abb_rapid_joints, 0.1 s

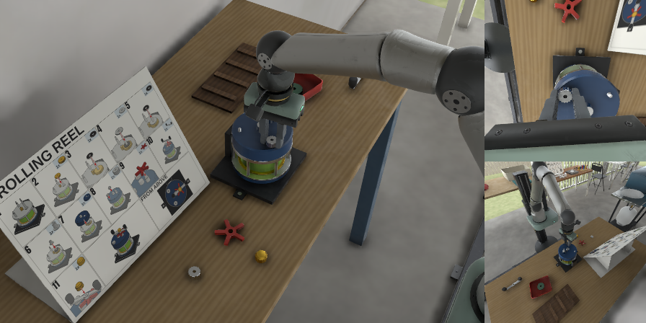R joints -8 29 -17 87 9 65 73, 591 -36 140, 0 0 -100, 99 12 0, 23. Torso joints 432. Camera 195 784 1056, 34 -59 -74, -87 -50 1
MoveAbsJ [-8.4,28.5,-17.1,87.4,9.1,65.4,72.7], vmax, fine, tool0;
g_MoveTo 23.0;
Set_torso [431.9];

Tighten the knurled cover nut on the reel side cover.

MoveAbsJ [-12.7,29.5,-23.3,87.0,12.3,66.3,99.5], vmax, fine, tool0;
g_MoveTo 0.0;
